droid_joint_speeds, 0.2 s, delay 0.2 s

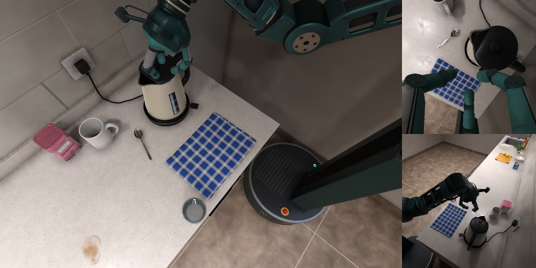R joints -36 55 72 31 -91 131, 546 402 309, 18 9 -98, 4 -100 -8, 36, tips 0 -32 152, 20 12 151, -20 12 151. Torso joints 843. Camera 225 638 723, 28 -33 -90, -76 -65 0

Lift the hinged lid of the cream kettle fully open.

[0.21, 0.21, -0.54, 0.22, 0.20, -0.46, 0.72, 0.000, -0.054, 0.021, 0.086, 0.049, 0.038, -0.086, 0.049, 0.038, 0.000]
